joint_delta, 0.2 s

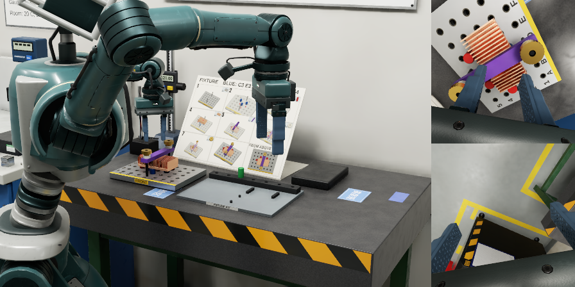R joints -20 135 31 102 -49 85 -150, 411 -304 322, 0 0 -100, 0 100 0, 110. L joints 105 110 -101 129 -91 96 -66, 255 445 136, 0 -1 -100, -100 -9 0, 41. Torso joints 364. Base. Camera 88 -1490 659, 17 95 -27, 98 -18 0

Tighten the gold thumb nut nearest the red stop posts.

R500500500499501501500500 L502487498467498497744500 B500500500
